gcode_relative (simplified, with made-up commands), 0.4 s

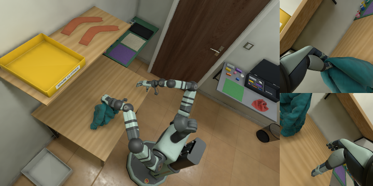R 494 -219 294, 20 7 -98, 93 30 22, 81, tips 13 -10 103, 18 89 104, 3 90 105, -11 90 102. L 620 105 353, 23 -3 -97, -97 9 -24, 0, tips 13 -30 105, 19 -42 106, 2 -41 106, -11 -39 102. Base. Camera 252 547 1429, 17 -53 -83, -80 -57 20

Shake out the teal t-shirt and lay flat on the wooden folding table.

T1 G91 G1 X6.8 Y-23.5 Z-16.3 A2.3 B-5.0 C6.3 S80.6
T2 G91 G1 X-5.8 Y-13.9 Z83.3 A-0.9 B-9.9 C-2.5 S0.0
